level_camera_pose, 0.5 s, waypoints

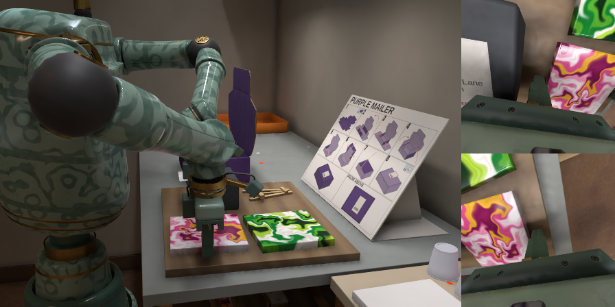R -41 378 705, -1 100 9, 14 9 -99, 0. L -61 377 898, 2 100 -8, 12 -8 -99, 0. Base. Camera 1237, 0 26 97, 100 -1 0
R490594426499600509514509401000 L485594475502600492512492401000 B500500500

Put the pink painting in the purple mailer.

R489596430499600509514509401000 L485596471502600492512492401000
